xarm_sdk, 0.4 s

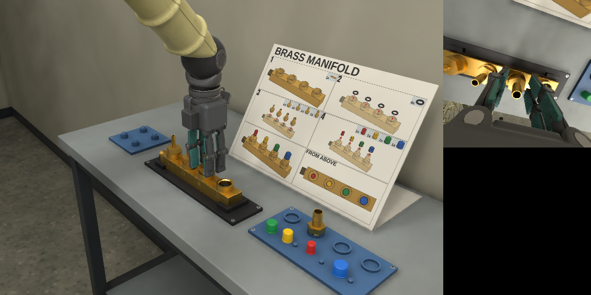R 674 -351 75, 2 0 -100, -4 -100 0, 41. Camera 125 -1006 537, 60 66 -45, 74 -67 0
arm.set_servo_cartesian([674.5, -351.4, 75.2, 180.0, -1.0, -2.4])
arm.set_gripper_position(310)

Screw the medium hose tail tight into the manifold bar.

arm.set_servo_cartesian([673.7, -351.4, 74.9, 179.4, -0.6, 48.9])
